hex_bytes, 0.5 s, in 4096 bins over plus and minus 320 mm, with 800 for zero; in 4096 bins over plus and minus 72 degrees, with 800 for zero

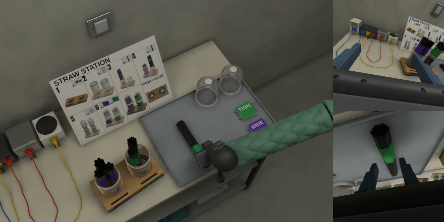R 109 1337 559, -27 84 47, -87 0 -49, 45. L -314 1162 113, -42 12 90, 90 -8 43, 110. Base. Camera 1407, -1 88 48, 100 2 0

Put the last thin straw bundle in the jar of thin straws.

8537FE88880080080097B800800800800800800000800800800
